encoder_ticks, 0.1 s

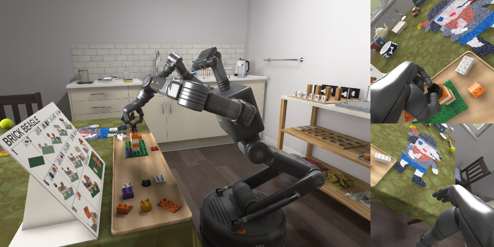R joints 146 62 -79 120 -87 98 -122, 474 -244 205, -1 0 -100, 100 0 -1, 96, tips 15 -12 123, 21 106 124, 4 106 125, -13 107 122, -28 104 102. L joints 137 35 -98 102 77 -78 73, 616 111 103, -1 -4 -100, -100 -7 1, 8, tips 19 -30 106, 18 -62 107, 6 -45 63, -10 -43 56, -22 -42 51. Torso joints 66. Base. Camera 507 1195 403, -13 -96 -27, -99 14 -2
3709,2749,1152,3412,1061,3167,664,96,15,-12,123,21,106,124,4,106,125,-13,107,122,-28,104,102,3606,2448,937,3206,2929,1155,2880,8,19,-30,106,18,-62,107,6,-45,63,-10,-43,56,-22,-42,51,66,0,0,2048

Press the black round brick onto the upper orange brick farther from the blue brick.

3713,2749,1154,3412,1063,3170,665,96,15,-12,123,21,106,124,4,106,125,-13,107,122,-28,104,102,3605,2448,936,3207,2929,1151,2881,0,18,-38,102,20,-50,102,6,-45,63,-10,-42,56,-21,-42,51,66,0,0,2048
